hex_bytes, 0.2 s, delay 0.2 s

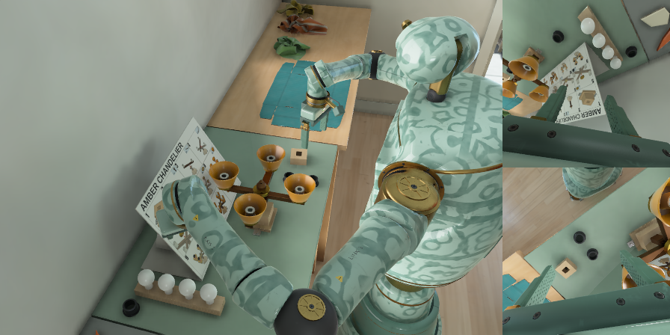R 177 819 1093, 0 100 0, -59 0 -80, 106. L -164 723 631, -17 88 45, -93 1 -37, 62. Base. Camera 1047, -2 66 76, 100 3 0

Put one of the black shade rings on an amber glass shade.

8008008008008008000A08008008008008008006E87F099369D
